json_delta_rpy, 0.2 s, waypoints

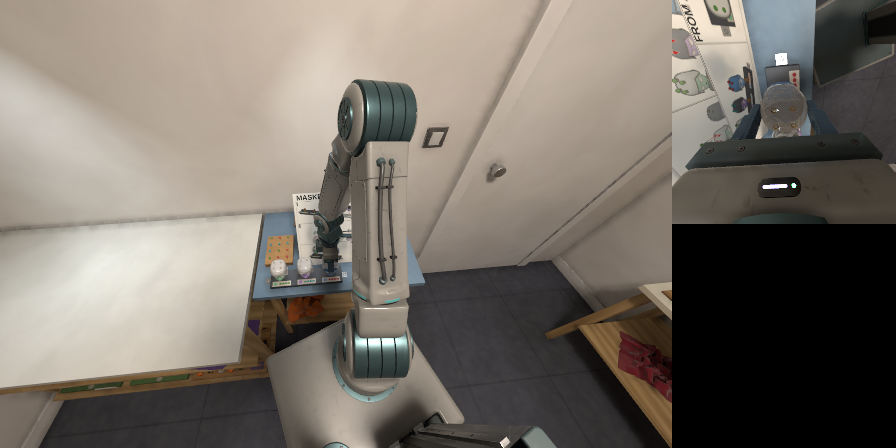R 393 -60 116, 0 0 -100, -93 35 0, 65. Camera -7 115 816, 59 -29 -75, -44 -90 0

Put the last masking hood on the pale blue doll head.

{"arm": {"position": {"x": 0.4, "y": 0.1, "z": -13.5}, "rotation": {"roll": -0.1, "pitch": -0.1, "yaw": 0.0}, "grip": 0.58}}
